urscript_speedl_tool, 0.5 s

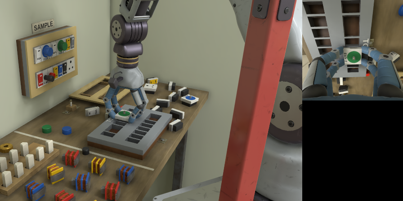R -52 440 899, -2 100 0, -93 -1 37, 39, tips 18 -27 146, 18 27 146, -18 28 146, -18 -27 146. Base. Camera 1265, 2 40 92, 100 -5 0

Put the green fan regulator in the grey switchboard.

speedl(in_tool([-0.002, 0.001, -0.006, 0.00, 0.00, 0.00]), a=5)
rq_move(171)
set_thumb([0.000, -0.047, 0.016])
set_index([0.000, 0.070, 0.028])
set_middle([0.000, 0.070, 0.028])
set_ring([0.000, -0.068, 0.026])
set_base([0.000, 0.000, 0.000])
